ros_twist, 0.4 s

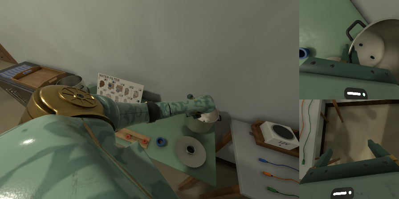R 336 -512 248, 42 -43 -80, -71 -70 1, 110. L 572 252 146, 16 34 -93, 90 -43 0, 5. Base. Head 52 44. Camera 94 64 730, 44 56 -70, 79 -62 0

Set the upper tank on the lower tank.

right_twist: {linear: {x: 0.000, y: 0.000, z: 0.000}, angular: {x: 0.00, y: 0.00, z: 0.00}}
right_gripper: {position: 0.110}
left_twist: {linear: {x: -0.001, y: 0.000, z: 0.007}, angular: {x: 0.00, y: 0.00, z: 0.00}}
left_gripper: {position: 0.000}
cmd_vel: {linear: {x: 0.000, y: 0.000}, angular: {z: 0.000}}
head: {pan: 0.00, tilt: 0.00}
